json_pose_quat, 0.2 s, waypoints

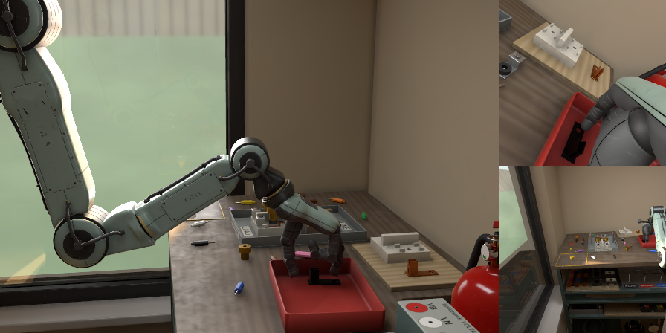R 597 -80 36, 2 0 -100, 98 -18 2, 39, tips 20 17 149, 20 97 150, 8 52 88, -13 49 79. Base. Camera 219 -1144 500, 22 95 -22, 97 -23 0
{"arm": {"position": [0.597, -0.080, 0.036], "rotation": [0.007, 0.769, 0.639, 0.007], "gripper": 0.039, "thumb": [0.020, 0.017, 0.149], "index": [0.020, 0.097, 0.150], "middle": [0.008, 0.052, 0.088], "ring": [-0.013, 0.049, 0.079]}, "base": [0.000, 0.000, 0.000]}

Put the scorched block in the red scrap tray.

{"arm": {"gripper": 0.054, "thumb": [0.020, 0.005, 0.149], "index": [0.020, 0.108, 0.150], "middle": [0.008, 0.053, 0.089], "ring": [-0.013, 0.048, 0.079]}, "base": [0.000, 0.000, 0.001]}
